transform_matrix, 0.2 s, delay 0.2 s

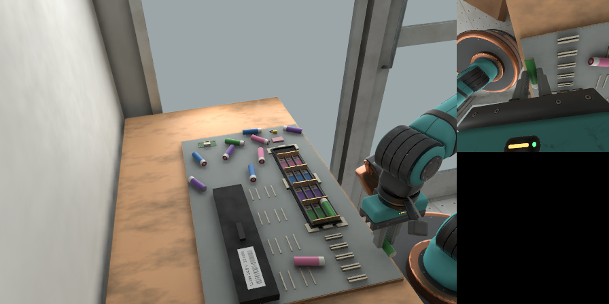R 497 -20 63, -4 0 -100, 96 -29 -3, 18. Camera 993 235 648, -39 -71 -58, -86 51 -6
matrix: 0.291 0.956 -0.035 0.497 0.957 -0.291 0.003 -0.020 -0.007 -0.035 -0.999 0.063; gripper: 0.018

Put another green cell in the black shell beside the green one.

matrix: 0.327 0.919 -0.221 0.516 0.943 -0.334 0.007 -0.142 -0.067 -0.210 -0.975 0.065; gripper: 0.015
